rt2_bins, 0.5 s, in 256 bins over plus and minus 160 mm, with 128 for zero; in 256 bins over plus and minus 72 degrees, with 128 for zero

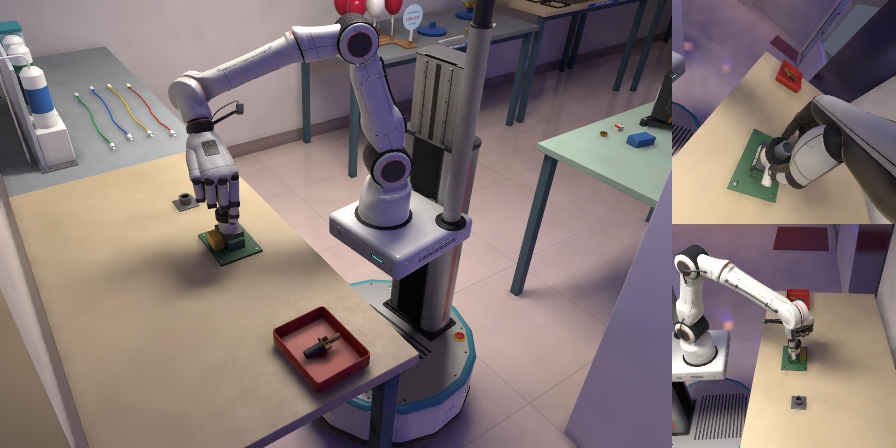R 513 -103 107, 0 1 -100, 24 97 1, 33, tips 21 29 177, 21 105 179, 9 62 105, -14 57 94, -30 55 84. Base. Camera 1058 938 866, -54 -62 -57, -76 65 1

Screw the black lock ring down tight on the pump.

0 128 128 128 128 128 59 225 130 150 122 131 107 122 128 128 122 127 128 122 129 129 123 128 128 128
